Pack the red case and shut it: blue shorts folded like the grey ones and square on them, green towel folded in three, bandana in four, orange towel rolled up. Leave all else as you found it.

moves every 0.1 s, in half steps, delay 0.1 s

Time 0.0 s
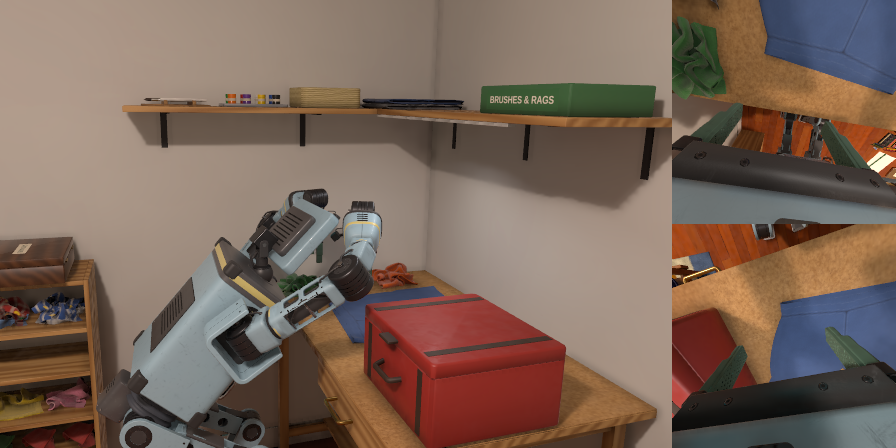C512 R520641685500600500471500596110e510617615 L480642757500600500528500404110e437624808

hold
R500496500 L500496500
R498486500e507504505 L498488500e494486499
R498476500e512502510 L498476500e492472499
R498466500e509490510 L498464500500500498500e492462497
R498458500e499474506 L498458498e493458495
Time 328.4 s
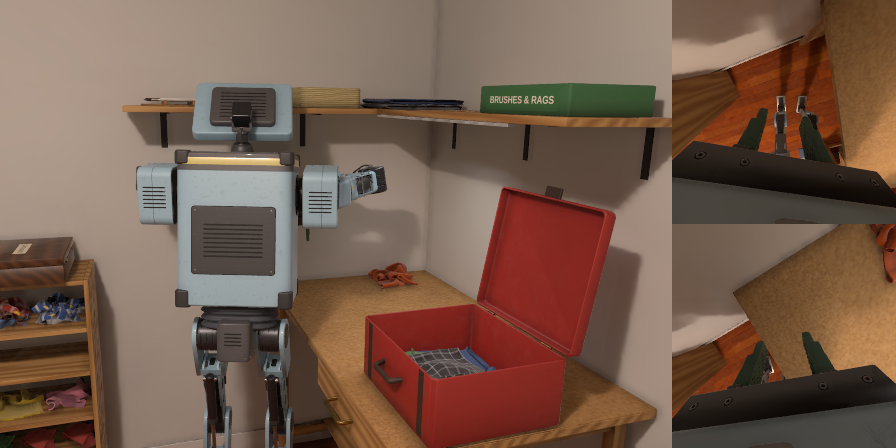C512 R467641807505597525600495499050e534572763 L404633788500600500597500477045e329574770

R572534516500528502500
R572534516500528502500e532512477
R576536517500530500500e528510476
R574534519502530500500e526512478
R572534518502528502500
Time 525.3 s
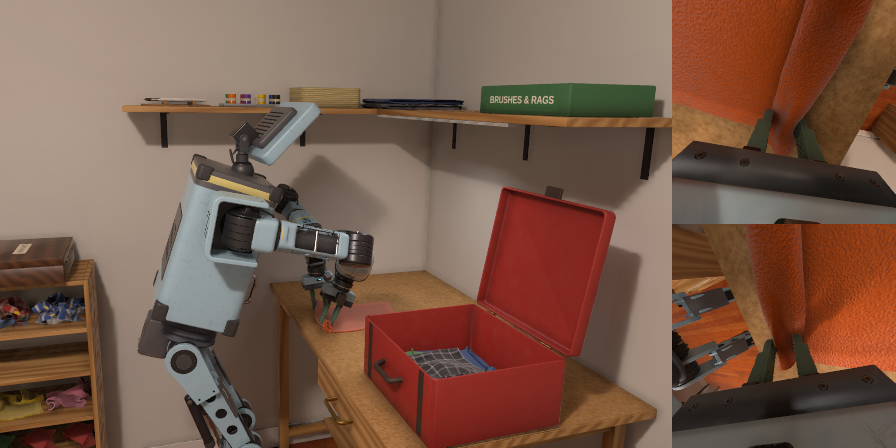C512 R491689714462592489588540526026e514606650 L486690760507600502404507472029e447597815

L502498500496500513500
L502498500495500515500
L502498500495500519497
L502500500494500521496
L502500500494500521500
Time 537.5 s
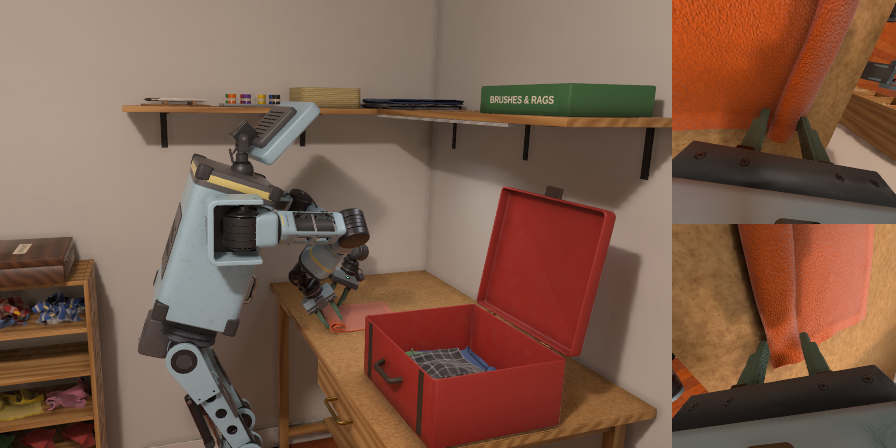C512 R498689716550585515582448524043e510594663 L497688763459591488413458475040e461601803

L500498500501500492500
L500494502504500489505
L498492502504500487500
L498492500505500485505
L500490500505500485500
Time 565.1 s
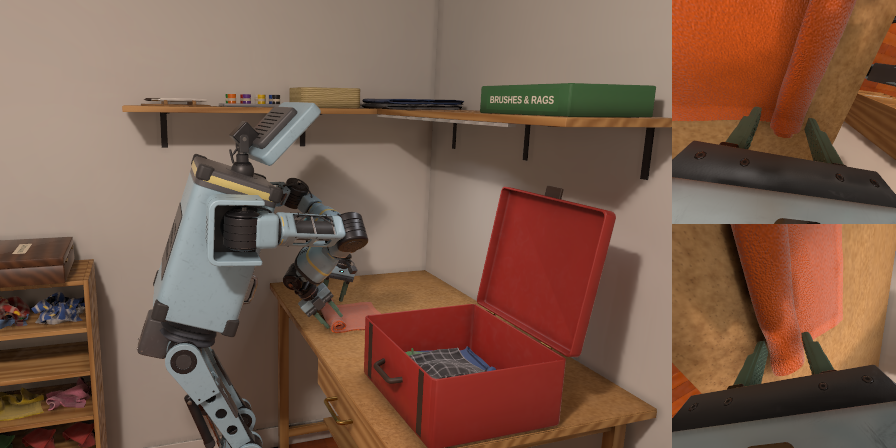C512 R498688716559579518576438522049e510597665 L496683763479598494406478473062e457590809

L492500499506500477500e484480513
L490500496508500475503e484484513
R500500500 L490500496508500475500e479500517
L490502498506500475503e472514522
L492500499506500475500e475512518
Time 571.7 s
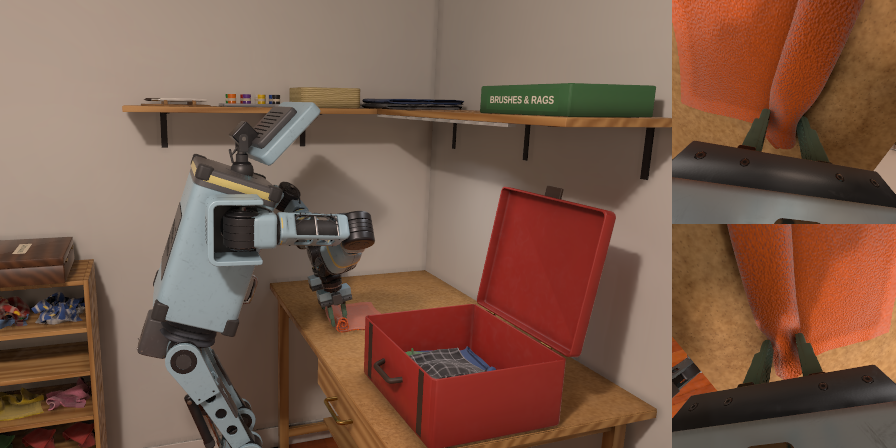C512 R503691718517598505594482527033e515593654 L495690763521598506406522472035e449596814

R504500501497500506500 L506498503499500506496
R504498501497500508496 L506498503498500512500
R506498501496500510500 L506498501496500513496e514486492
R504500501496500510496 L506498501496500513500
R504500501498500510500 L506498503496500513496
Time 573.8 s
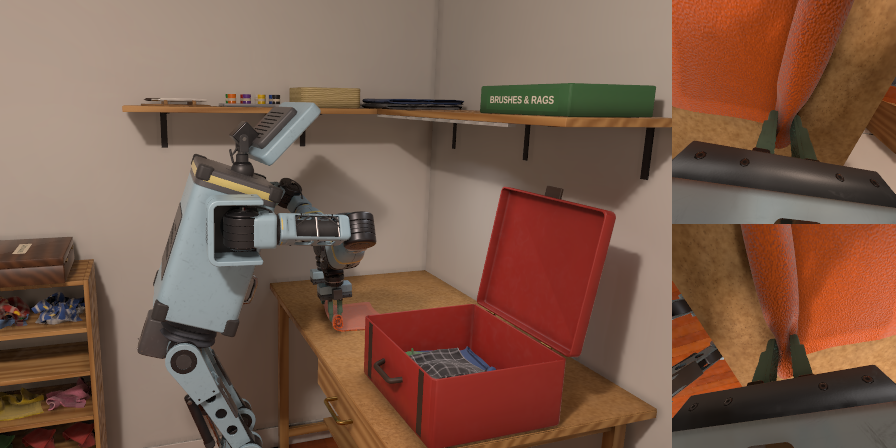C512 R498687716503600501596497528018e516593652 L491686761503600501404503472018e450592814

R475500492496500510500 L475498492496500510500
R477498494498500510500 L475498494498500510500
R479498494498500510500 L479498494498500512500
R487500496495500517500 L489500496495500519500
R498500500491500527500 L500502500491500527500
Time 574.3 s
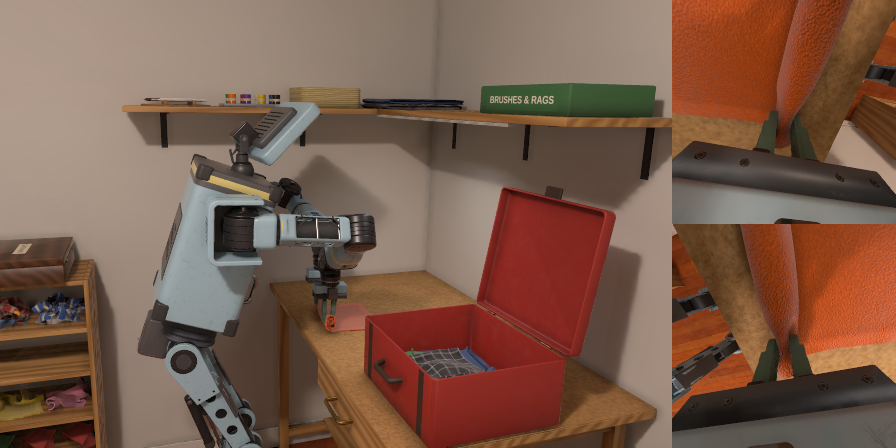C512 R492686715491600498596509528018e516595651 L485686760491600497405490472018e450592813

R504500501491500531500 L506500503491500529500e523502482
R504500501491500531500 L506498501493500529500
R504498501491500531500 L504496501493500531500
R502498500493500529500 L502498500491500529500
R502498500495500519500 L502500500495500517500
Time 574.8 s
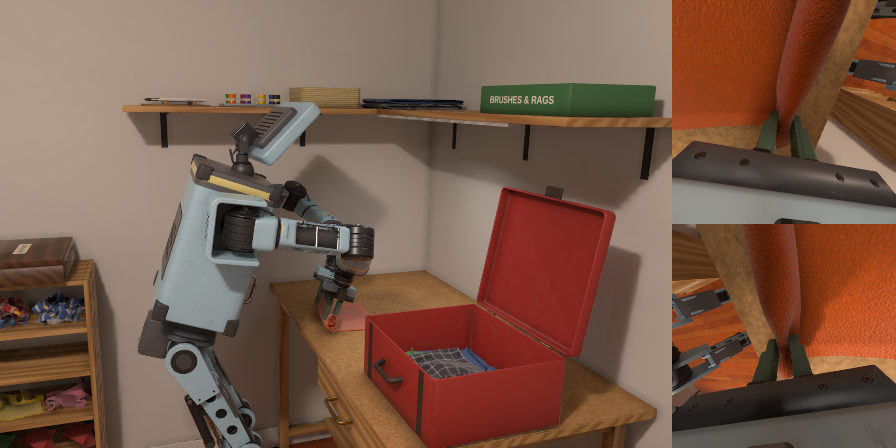C512 R493686715463592489589538526018e515603650 L486685760463592489411462474018e456595808

L502500500
hold
hold
R504502501496500511500 L504502503496500511500
R510504504494500523500 L508504503492500523500
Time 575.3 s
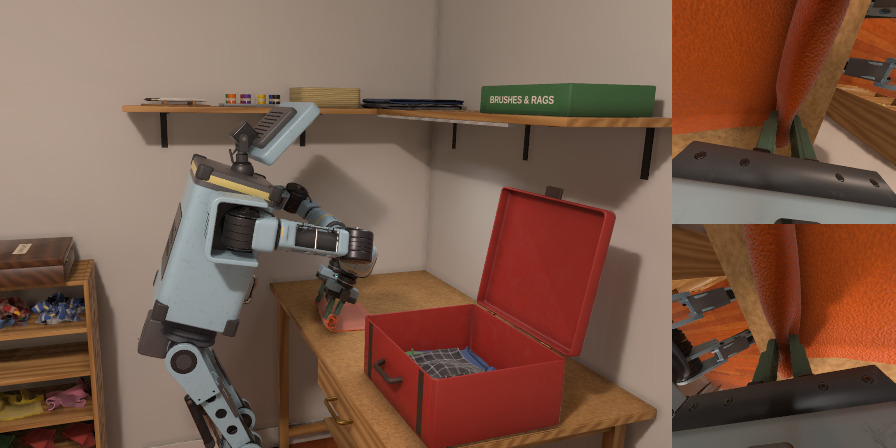C512 R494686715458590487586544525018e514605652 L487685760458590488414456475018e458596807

R511504504493500527500 L510506504491500529500
R511504504493500527500 L510504502493500529500
R511504504491500527500 L508504501493500527500
R512502502491500527500 L508504503494502525500
R510502504494500525500 L508504503494500525500
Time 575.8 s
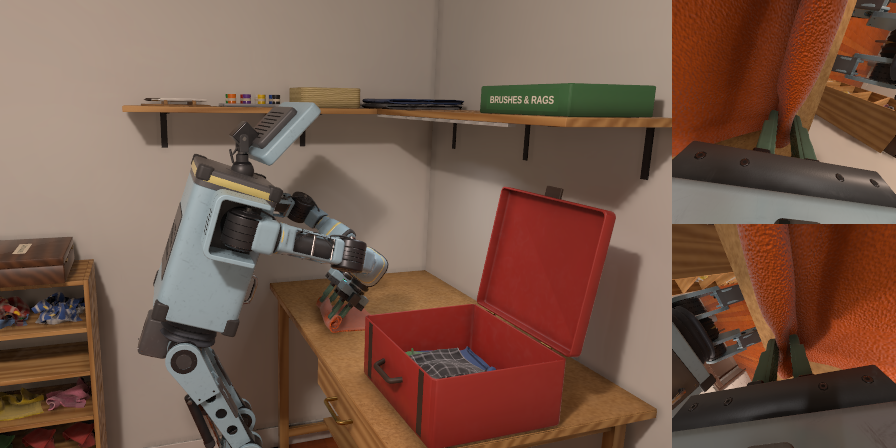C512 R497687716436575481572566521017e507614661 L489687761436575482428434479018e465605797

R510502504494500523500 L508504501494500523500e525526458
R508502501496500513504 L508502501496500513504
R508502501500500498500 L508500503500500498500
R510500502502500486508 L508500503504500487504
R508500501503500482500 L508500503505500485500
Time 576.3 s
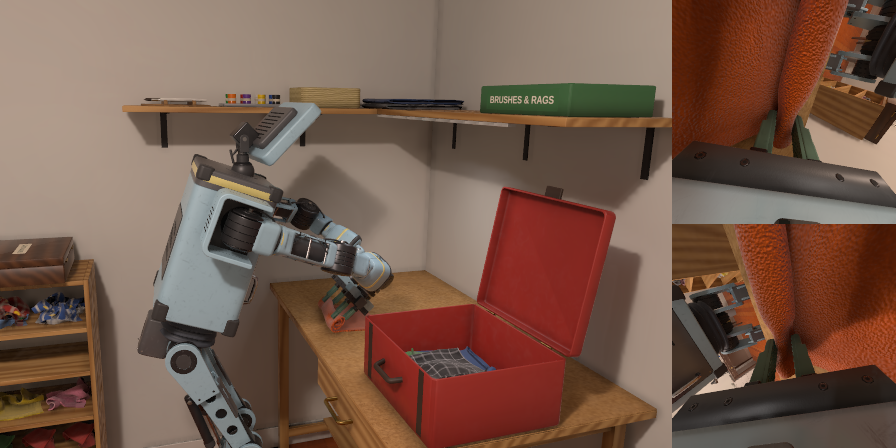C512 R500687717432570480567571520027e503617666 L491687762432570480433429480026e467607793

R508500503505500485505 L508500501505500485505
R510500504505500485500 L508500501505500485500
R508500501505500485504 L508500503505500485505
R508500501505500485500 L508500503505500485500
R510500502504502487504 L508498501504500487503
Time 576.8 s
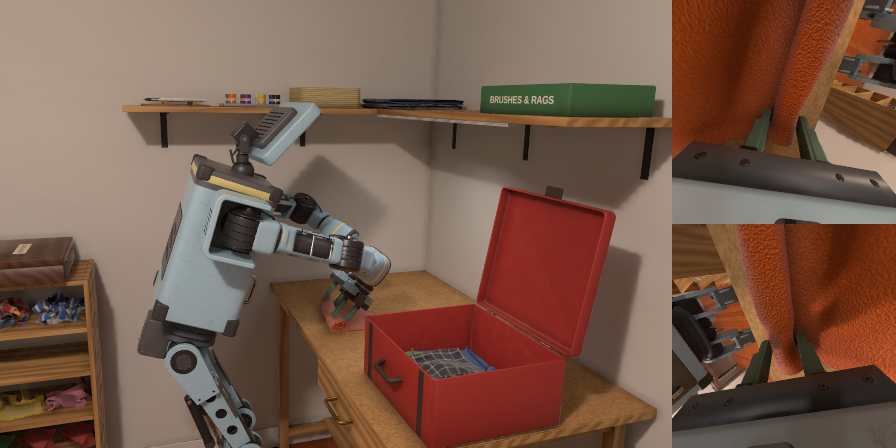C512 R502687717443580483577559523036e508612660 L493687762443580484423441477036e465603798

R511500504504500489500 L510498502502500488500
R513500504502500490503 L513500504502500488504
R511500504502500490500 L513500504502500490500
R511498504504500490504e507482497 L512498502502500490503e500486502
R514498502504500490500 L510498502504500490500
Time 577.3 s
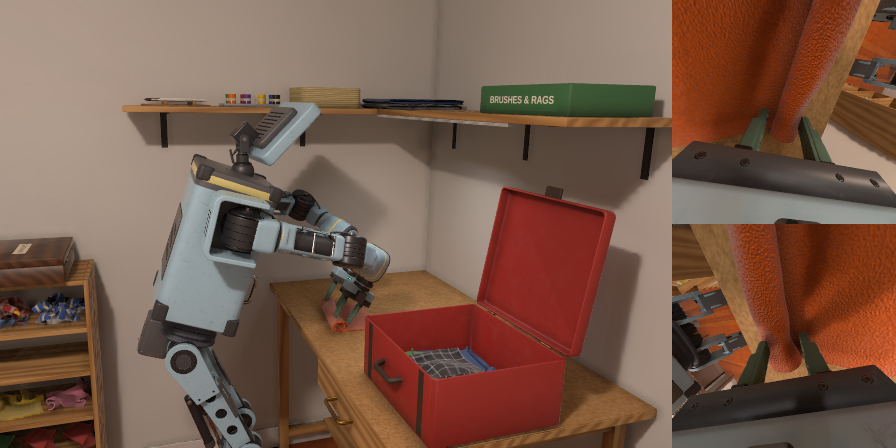C512 R505687719451586486583551524047e510609659 L497687763452586485417449476046e464600800

R514500502504500490503 L511500504504500490504
R511502504502500490500 L511502504502500490500
R510498504501500492500 L510498504501500492500
L506498501
hold
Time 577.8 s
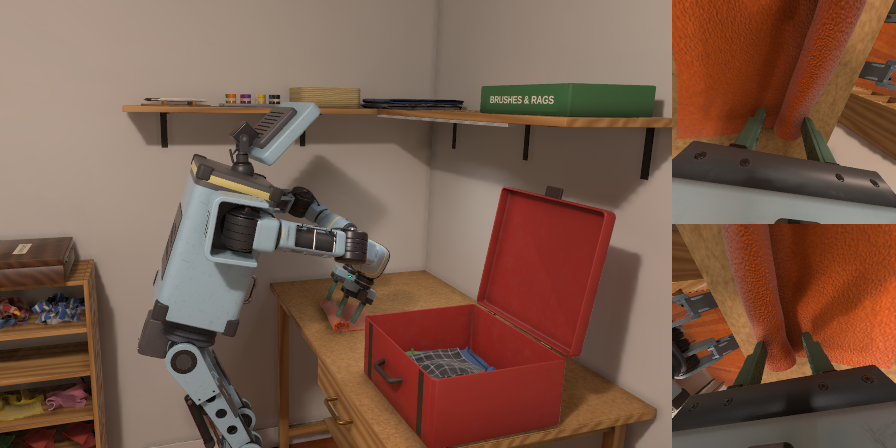C512 R508687719458590487586544525050e511607658 L499686764458590487414456475050e463598801

hold
hold
R500496500501500494503
R498492500504500489506
R498490500504500487500
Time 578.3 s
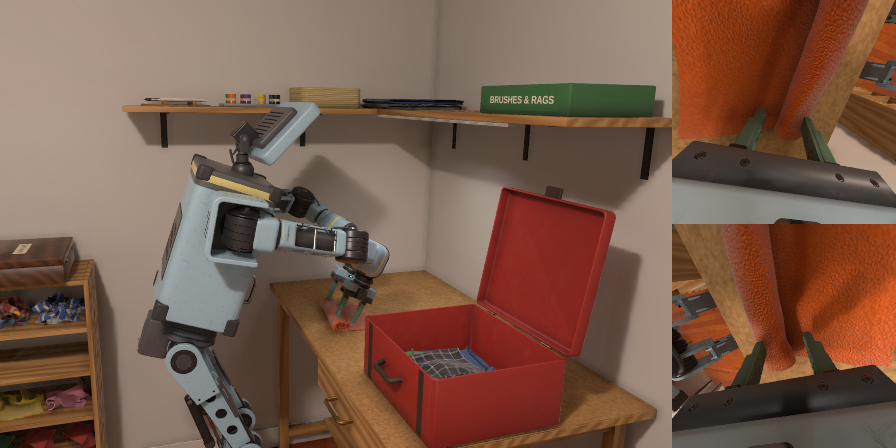C512 R507686719461592489588540526056e512605657 L499687764458590487414456475050e463598801

R500492500504500487500
R500492500504500487500
R498490500502500486505
R498490500502500488500
R498490500504500487504
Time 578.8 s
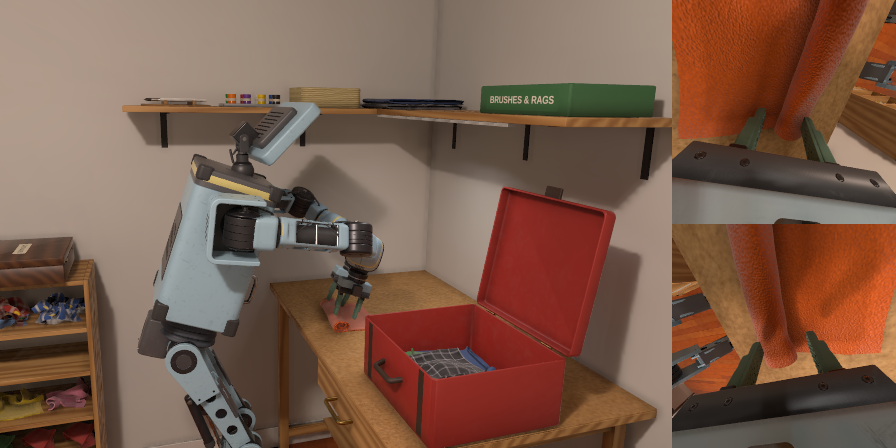C512 R507684719473596492592528527061e514599654 L499687764458590487414456475050e463598801

R494494497505500483500
R492500497506500479503
R490502498508500477500
R492500499508500475504
R492500499506500477500
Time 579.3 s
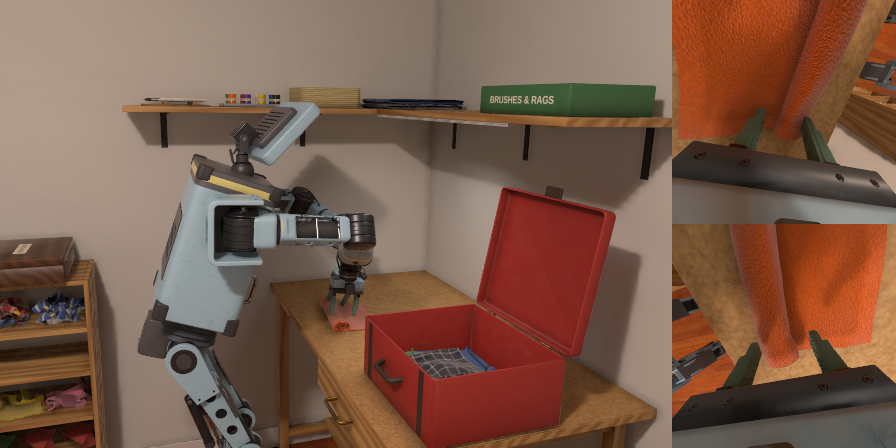C512 R505683718493600498596507528072e516592652 L499687764458590487414456475050e463598801

R490500498506500477503
R490500498506500475500
R492498497506500475503
R492498497508500475500
R492498499508500477500
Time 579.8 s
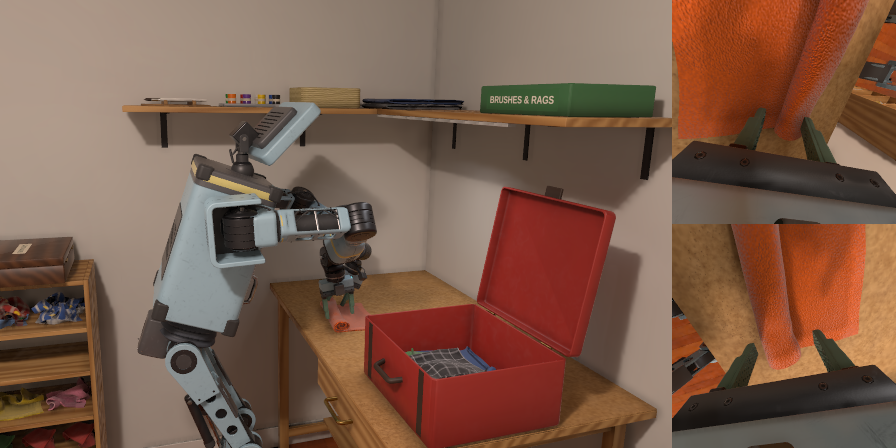C512 R502683718516599505595483528078e515586654 L499687764458590487414456475050e463598801

R494502499506500477500
R496506499506500475500
R496506497506500475500e487498528
R496506499506500475500
R498506500506500475500
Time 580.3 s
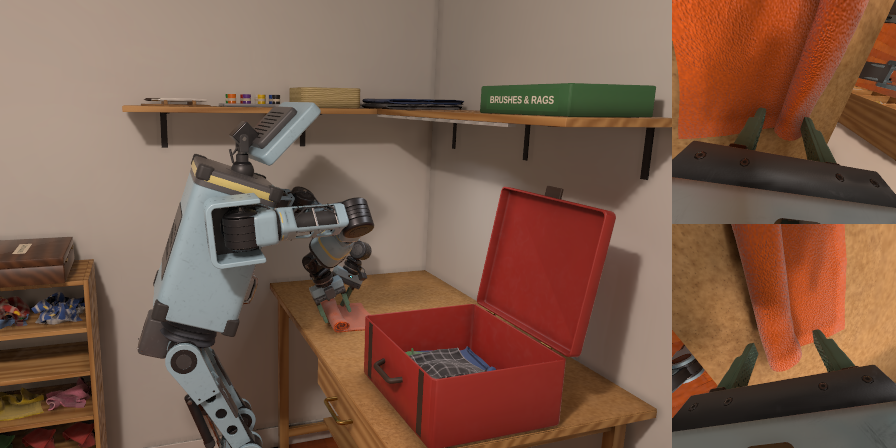C512 R501684717539591511588460526078e512585661 L499686764458590487414456475050e463598801

R496506497506500475500e493524517
R496504499506500475500
R496504499506500477496e492532513
R498504500505500485500
R500506500503500492496
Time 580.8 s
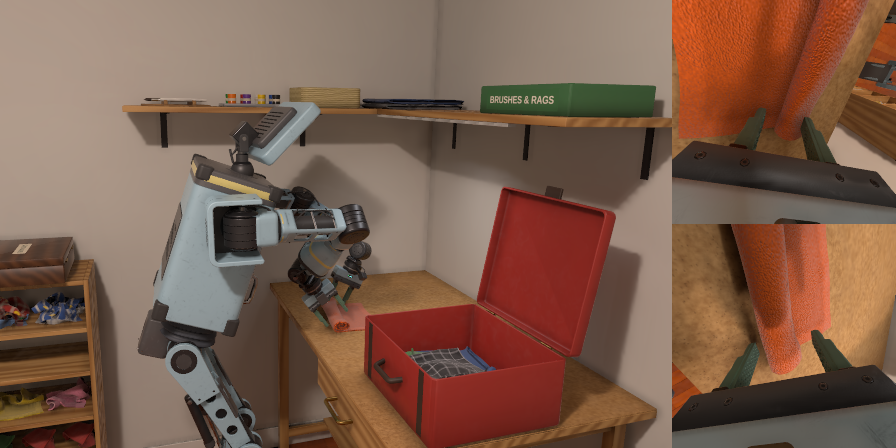C512 R500685717556581516578441523074e510592665 L499686764458590487414456475050e463598801

R502508500501500494500e500518500
R502508500501500496496e503522494
R500508500501500496500e500516498
R502506500501500496496
hold
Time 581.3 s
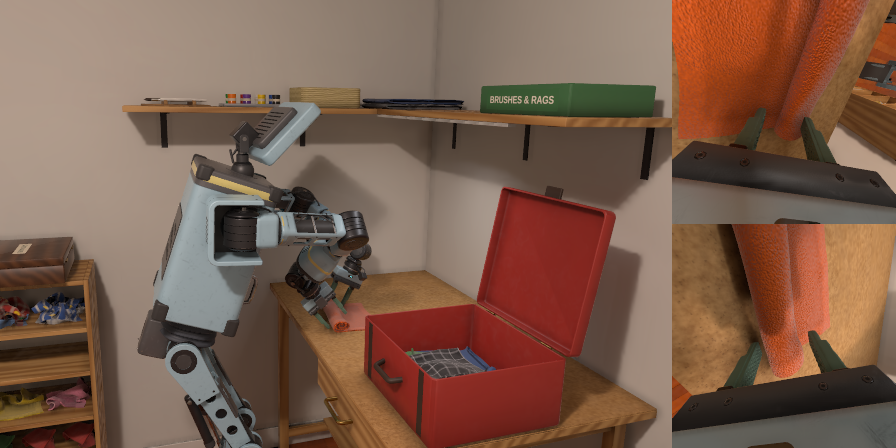C512 R500687717560578517575438522062e510596665 L499686764458590487414456475050e463598801

R498502500500500500496
hold
hold
R500502500500500502496 L498496500503500494503
R502502500499500504500 L498492500504500489504
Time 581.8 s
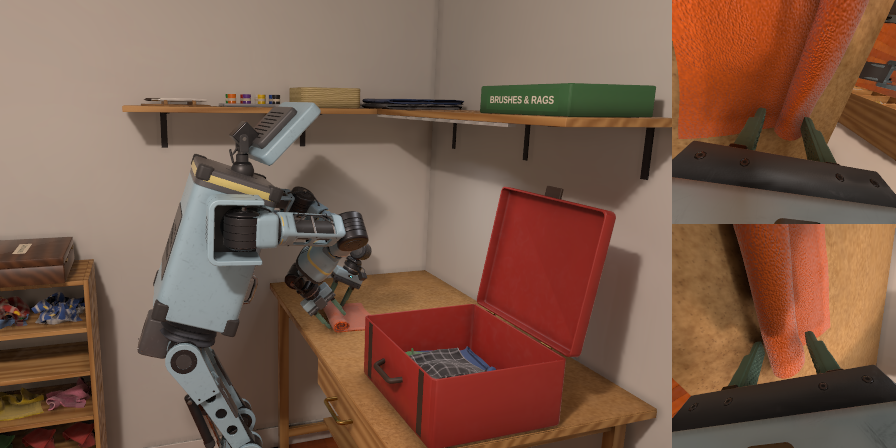C512 R500688717560578517575438522054e510596665 L499686764459591488413458475053e463598801

R502502500499500506500 L500490502504500489500
R500502500499500506496 L500490500504500489500
R500502500499500506500 L498490500502500488500
R500502500497500506500 L498490500502500488504
R500502500497500506500 L500488500504500489500
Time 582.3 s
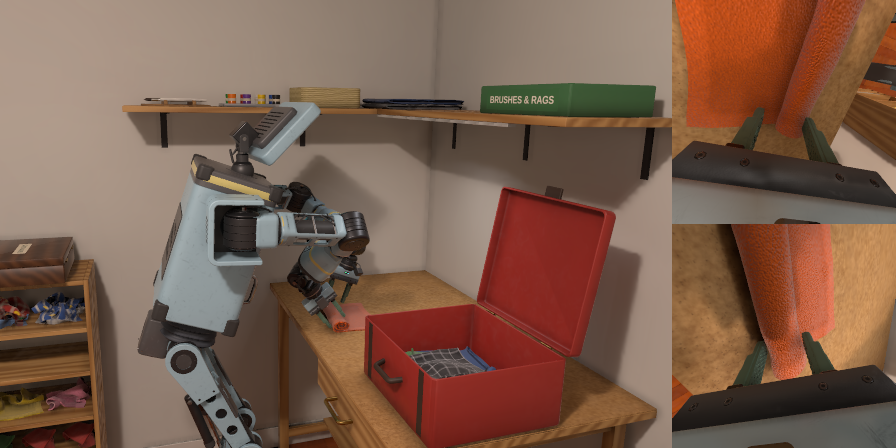C512 R500688717555582516578442523050e511595663 L499683764470595491409469473058e460593806

R500502500499500506497 L498490500504500489504
L496496499505500483500
L490500498506500477504e481480519
L489500496506500475500e481480517
L490500496506500475503e481484515
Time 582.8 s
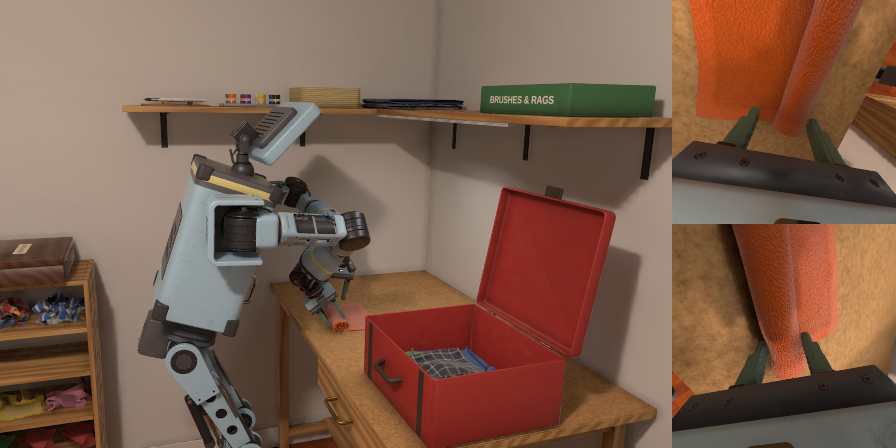C512 R500688717553583516580445523047e511595662 L497682763488599497405488472066e455589810

L490500496506500477500
L490500498506500477504
L490500498508500475500
L488500498508500477504e479510517
L490500496506500477500
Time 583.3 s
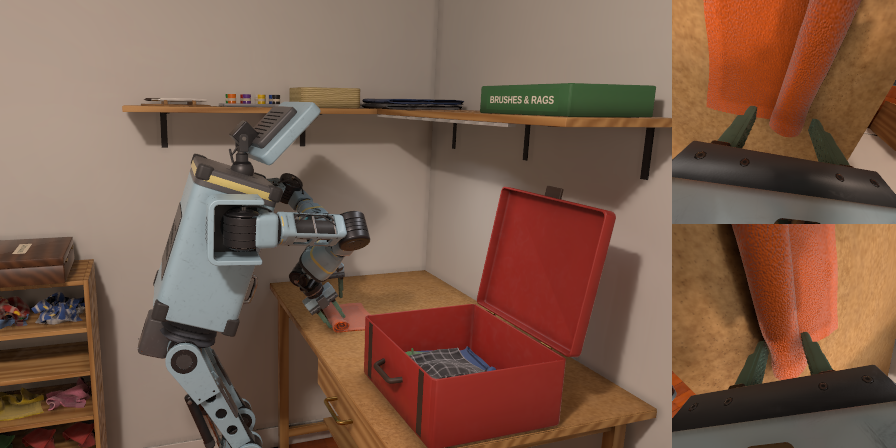C512 R500688717553583516580445523047e511595662 L494682763511599504405512472077e450588814

L490500496506500475500
L494502497506500475500
L496506499506500475500
L496506499508500475500
L496506499508500475500
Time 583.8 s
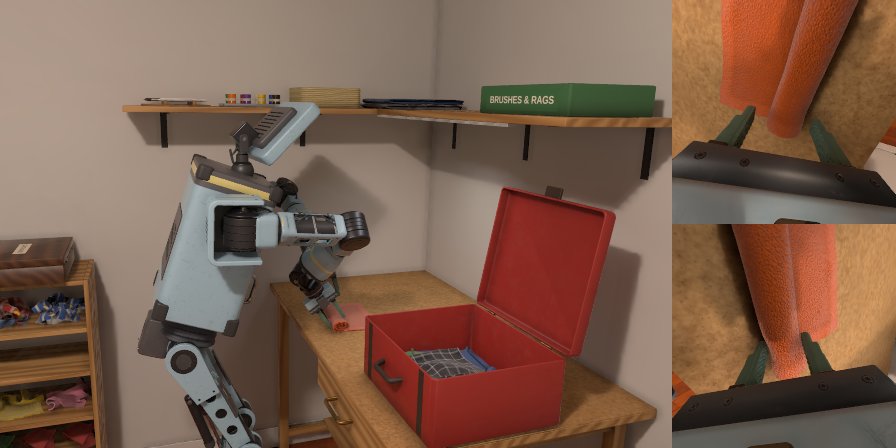C512 R500688717553583516580445523047e511595662 L493683762535593510411536474077e446593816

L496506499506500475500
L496506499506500475500e477544506
L494506499508500475500
L496504499508500477496
L498506498505500483500
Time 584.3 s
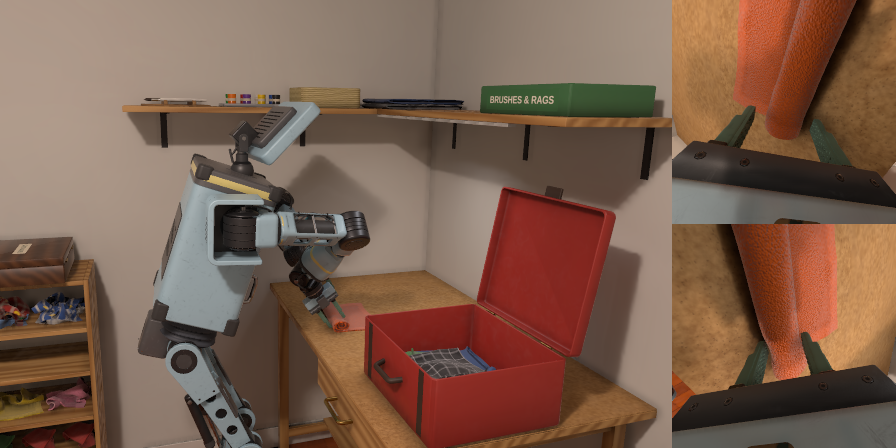C512 R500688717553583516580445523047e511595662 L492685762555582516422558477073e441603817

L500506498502500490496
L500506500501500494500
L500508502503500494496
L502508500503500492500
L502506500501500494496
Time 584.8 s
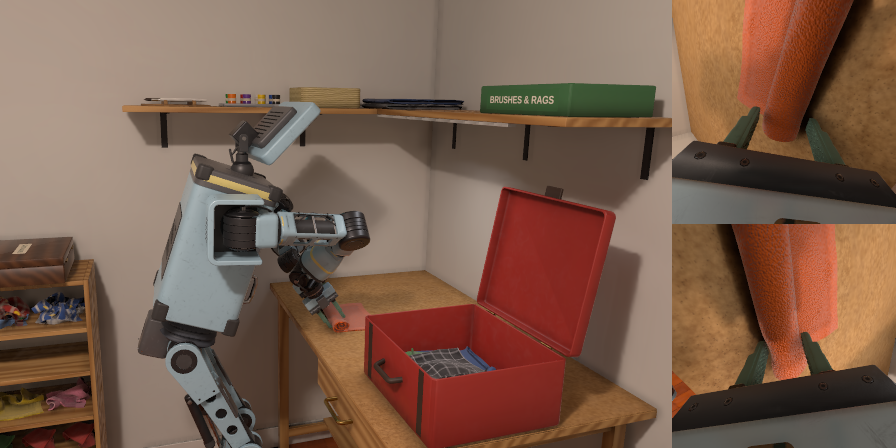C512 R500688717553583516580445523047e511595662 L491686762561577518426564479065e441607817

L502506500501500496500
L502504500500500498496
hold
hold
R502500500 L504504501500500500496
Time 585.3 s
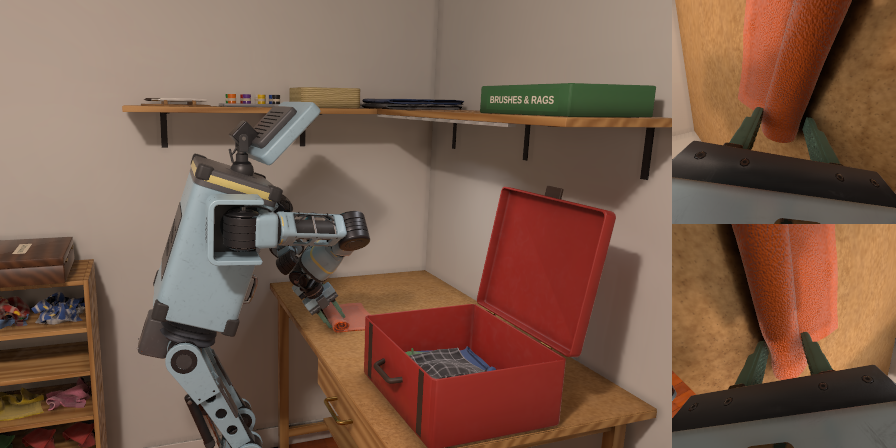C512 R500688717553583516580445523047e511595662 L491687762562576518427565479057e441608817

R504502501500500500497
L504504501500500498496
R504502501500500502497 L506506501500500500500
R504500501496500510500 L506504501496500510496
R506500501495500517500 L508504503495500519500
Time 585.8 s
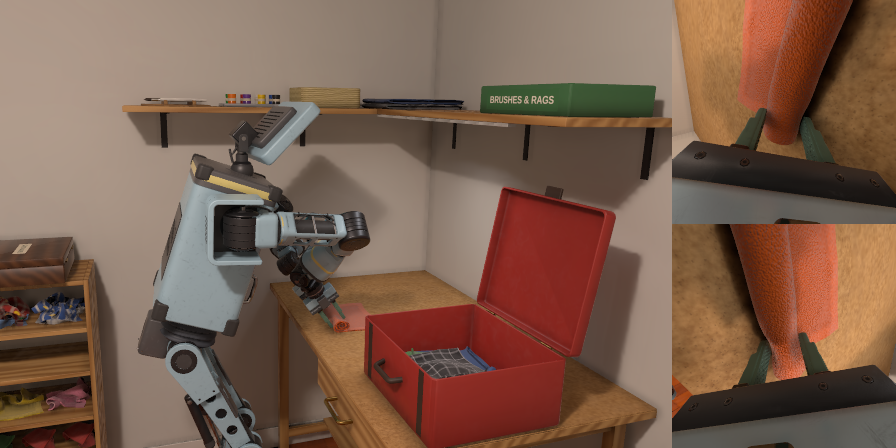C512 R501689717551585515582447524041e512595661 L492688762560578518425563478044e441607816

R506500503495500519500 L508502503494500521496
R504502503494500521500 L506502501492502523500
R504502501494500521500 L504500501492502523497
R506500501494500521497 L506498501494500523500
R506500501494500521496 L504500501494500523500
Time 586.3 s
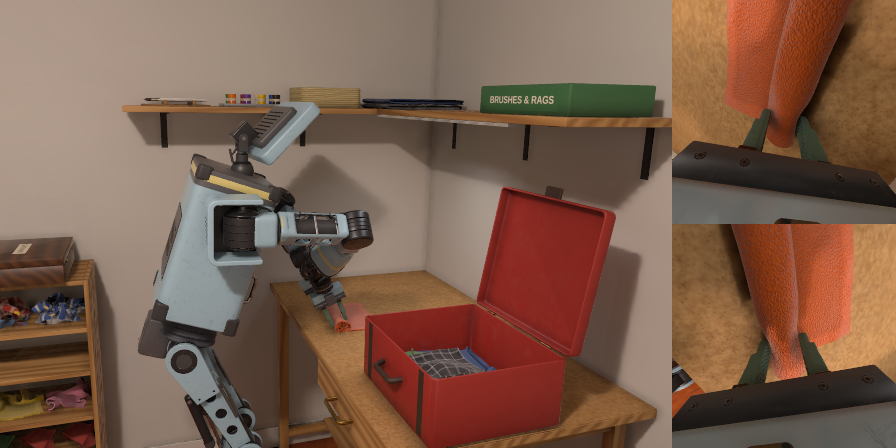C512 R503689718533594509590466526038e514593656 L494688762542590512414544475038e444601816

R504500501494500521500 L506500501494500523500
R504500501494500521500 L506500501494500523500e519474493
R504500503494500521500 L504502503492500525500
R504502501494500521500e503502494 L504502503492500525500
R504500501494500523503 L506500501494500525500
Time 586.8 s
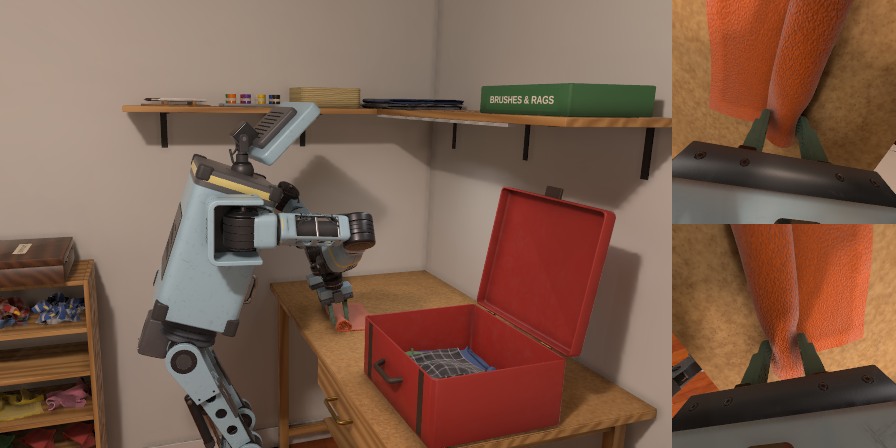C512 R504689718513599504595486528037e515593653 L495688763520598505406521473038e448595815

R506500501494500523500 L506500501494500525500
R506500501494500523497 L506500501494500525497
R504500501494500521500 L506500503494498525496
R502500500492500521500 L506500503494500525500
R504500503492500523500 L506500501492500525503
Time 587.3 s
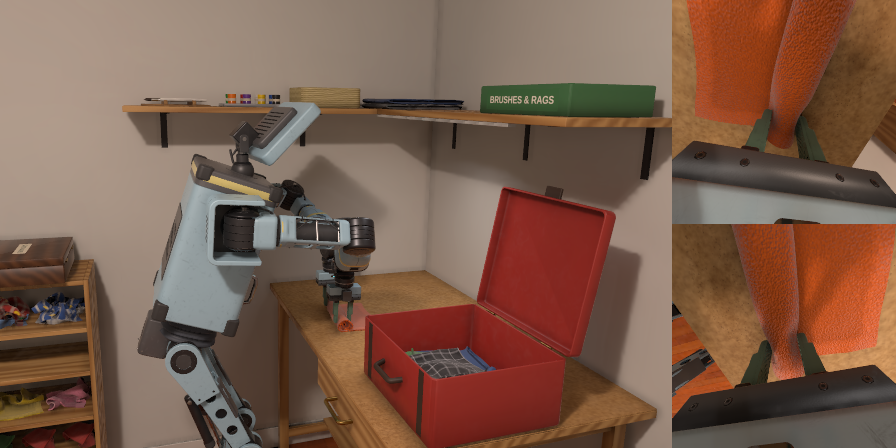C512 R505689718492600498596508528037e515598652 L496688763496600499404496472034e453594811

R502500502494500521500 L504500501492500525500
R502498500498500512500 L502500500495500515500e514500488
R500500500499500504500
R500500500
hold
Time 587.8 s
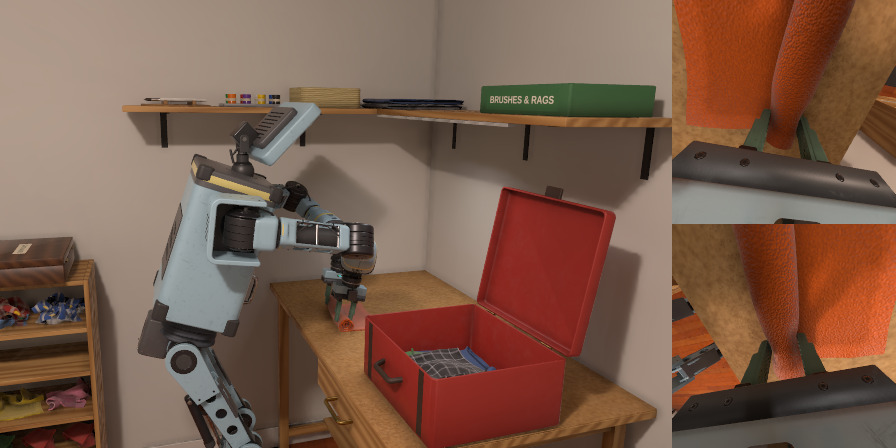C512 R505689719482598495594519528037e515601652 L497688763484599495405483473037e456594809

hold
hold
R500502500501500492503 L500502500501500492500
R500502500505500485500 L498502500505500485503
R498502500505500483500 L498502500505500483500
R498504500505500483500 L498504500505500483500
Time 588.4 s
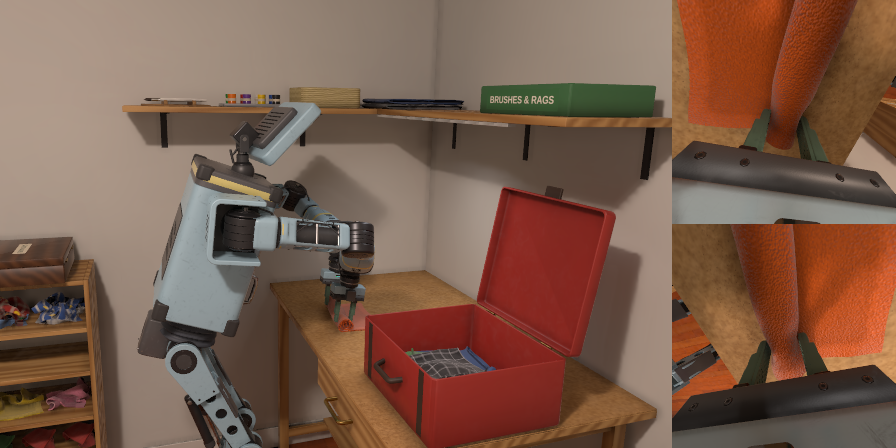C512 R505689719489599497595511528040e515598652 L497688763491600497404491472040e454593810

R500504500505500481500 L500504500505500483500
R500504500505500481500 L500502500505500481500
R500504500505500483500 L500504500505500481500
R500504500505500481500 L500506500505500481500
R500504500505500481500 L500504500505500481500
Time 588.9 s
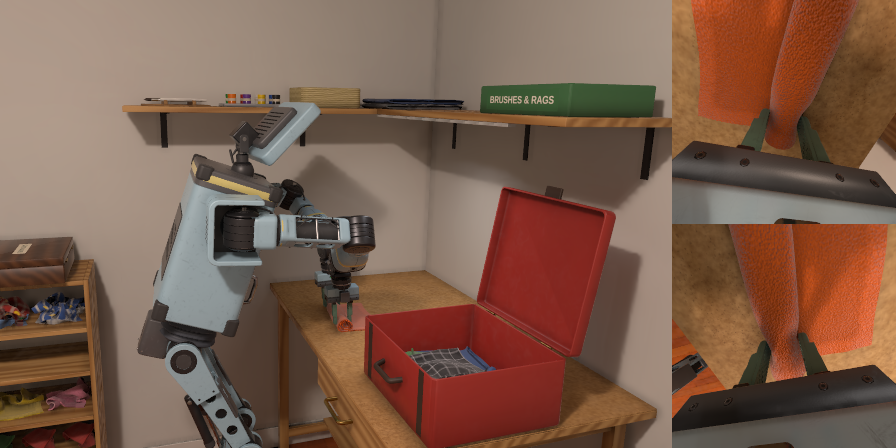C512 R505690718506600502596493528040e515595653 L497689763509600503404509472040e451594813

R500504500505500481500 L500504500505500481500
R502502500505500481500 L500504500505500481500
R502504500505500481496e493490515 L500504500505500481496e493508505
R502502500502500488500 L502502500504500487500
R504500501501500496496 L504502501501500494496
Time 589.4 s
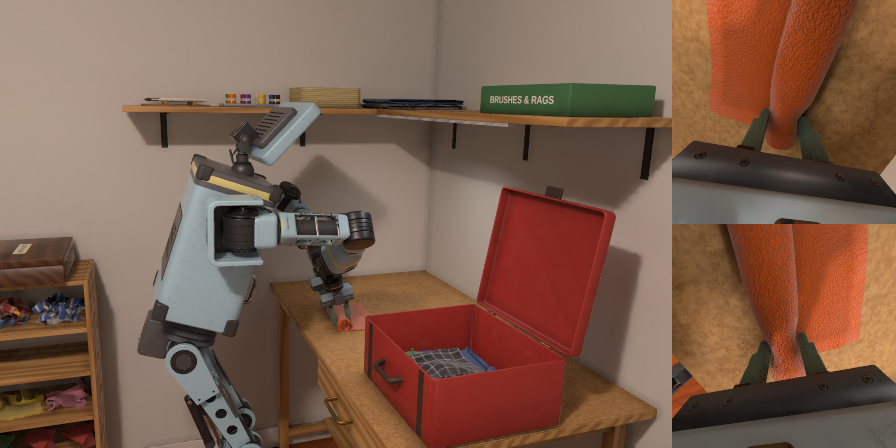C512 R505691718524597507593475527036e514592656 L496690763527596508408528473036e449595814

L504502501
R504500501500500500496 L506500501500500500496
R504498501498500502500 L506498503499500504500
R504498501497500506496 L506498503499500508496
R504498503499500508500 L506498501498500510500
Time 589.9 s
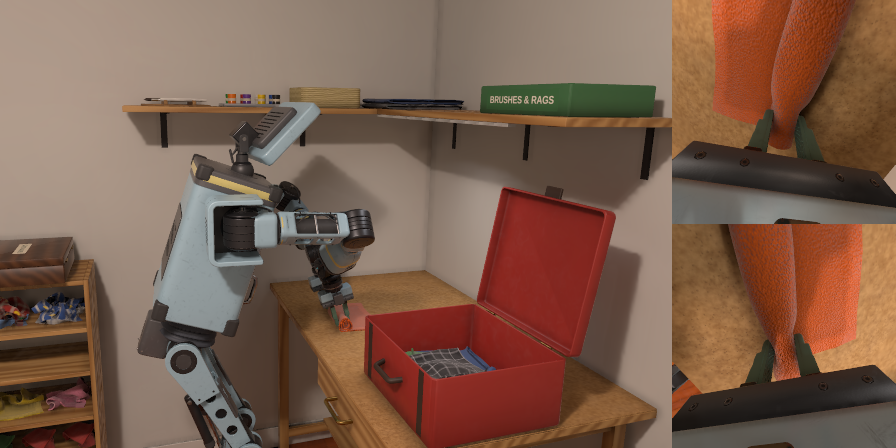C512 R506690719524597507593476527026e514592656 L497689763526596507407527473027e449595814

R506498501499500506497 L504498501498500510496
L502498500497500508500
hold
L500502500500500500500
hold
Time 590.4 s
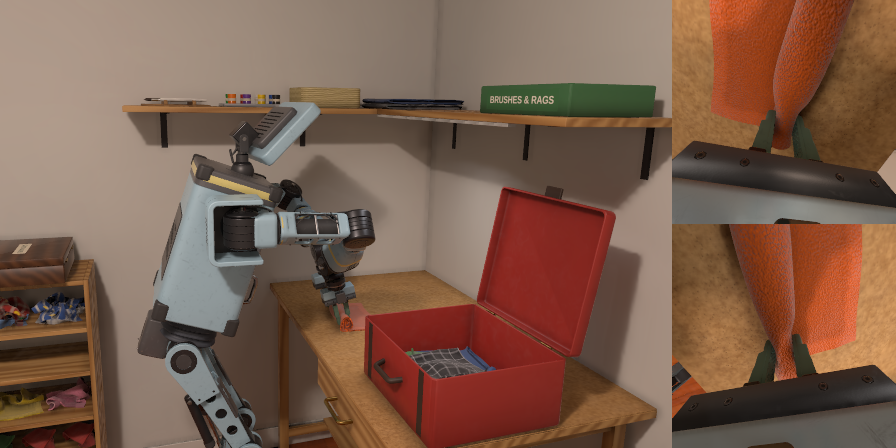C512 R506690719520598506594479527024e515592655 L498689763520598505406520473024e450594813

hold
R500500500500500502497 L500500500500500502497
R500498500500500502506 L500500500500500502506
R500498498500500502500 L502498500500500502500
R498498498498500502500 L498498500
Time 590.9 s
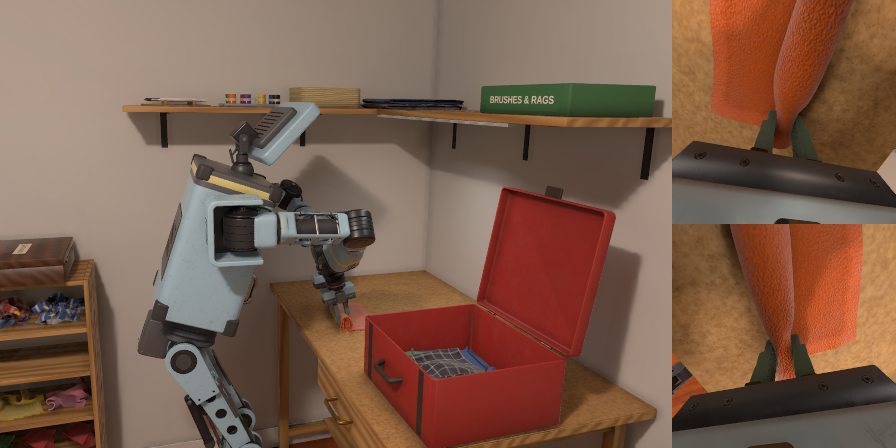C512 R506689719519598506594480527021e515592654 L498689763519598505406520473021e450593813

R490496496497500506500 L490496498499500506500
R482492497498500510500 L482494497498500510500
R479490494498500512490 L479490494496500511500
R477490492496500511500 L477490494496500511500
R477494494496500511505 L477494494496500511500
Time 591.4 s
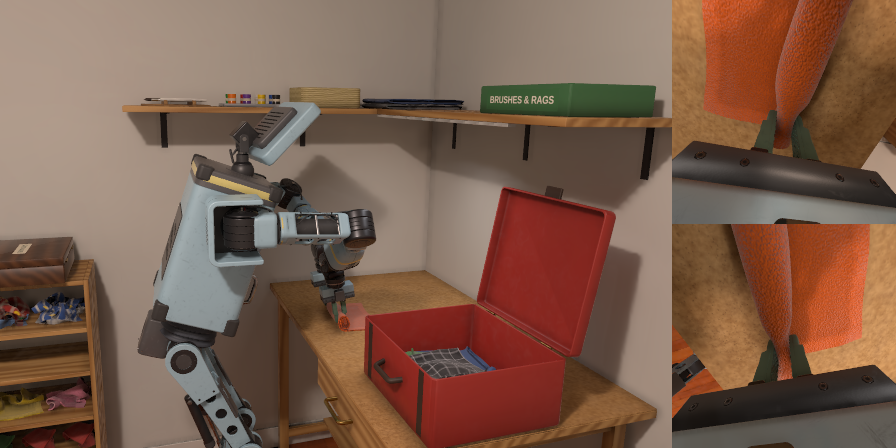C512 R503687718512599504595487528016e515591653 L494687762512599503405512472021e450592814

R484498497 L487498496499500508500
hold
L500500500500500500490
hold
L498500500500500500504
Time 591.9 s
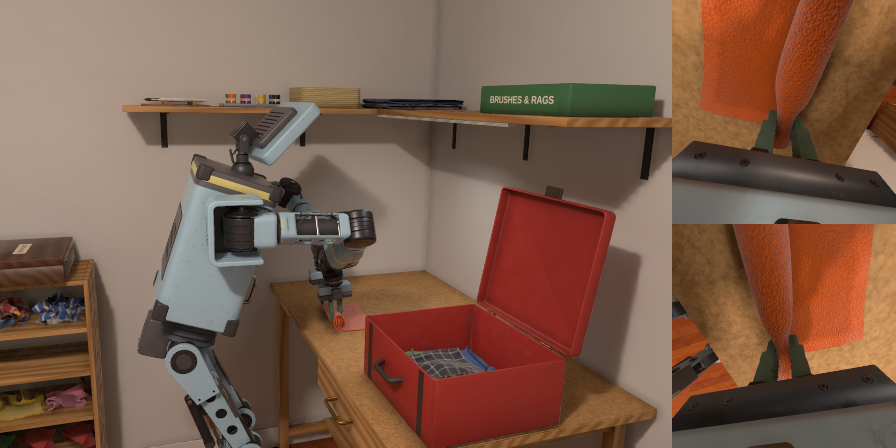C512 R500687717508600502596491528016e515592653 L491686762508600502404508472016e449592814

hold
R500500498500500502497
hold
hold
R498500500 L498500500500500502497
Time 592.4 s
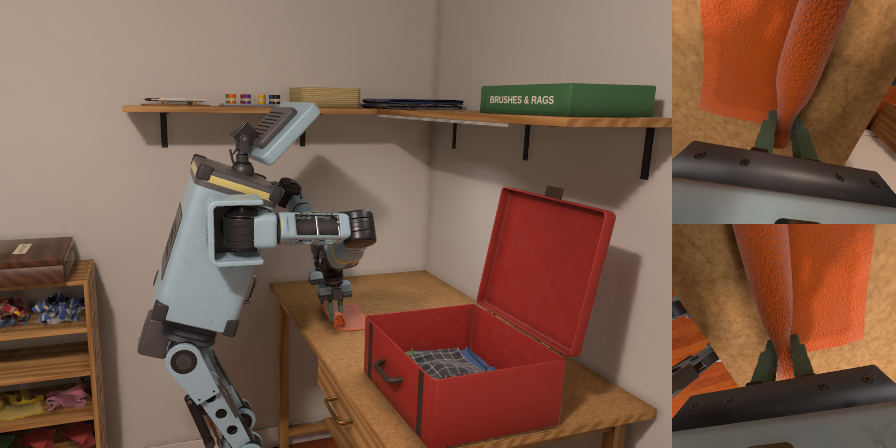C512 R500687717507600502596492528020e516592653 L491686761508600502404508472021e450592814

R490500498499500506500 L490500496499500506496
R481498495496500511497 L483498495496500511500
R477498492496500513500 L477498494496500513500
R475498494496500513497 L477496494496500513500
R477498494495500515500 L477498494496500513500
